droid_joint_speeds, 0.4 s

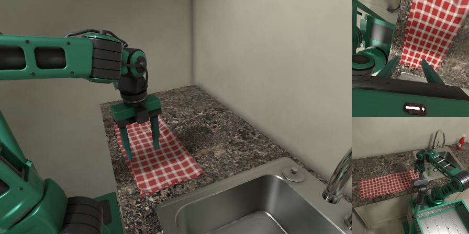R joints 9 -26 22 132 -28 69 -62, 475 85 1029, 0 0 -100, 98 17 0, 80. Camera 396 -430 1444, 30 81 -51, 92 -38 -5

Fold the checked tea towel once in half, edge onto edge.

done
